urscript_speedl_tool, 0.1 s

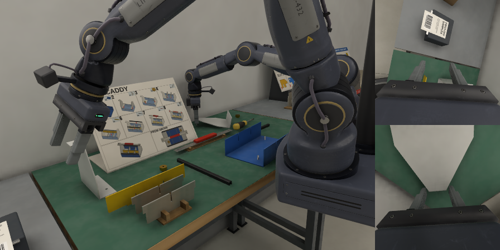R 23 371 1269, 0 100 0, -2 0 -100, 53. L -258 184 476, -50 87 -4, -70 -37 61, 58. Base. Camera 1253, -2 30 95, 100 6 0

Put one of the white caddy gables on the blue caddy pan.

speedl(in_tool([0.000, -0.001, 0.014, 0.00, 0.00, 0.00]), a=5) # right
rq_move(133) # right
speedl(in_tool([0.000, 0.000, 0.000, 0.00, 0.00, 0.00]), a=5) # left
rq_move(122) # left
set_base([0.000, 0.000, 0.00])
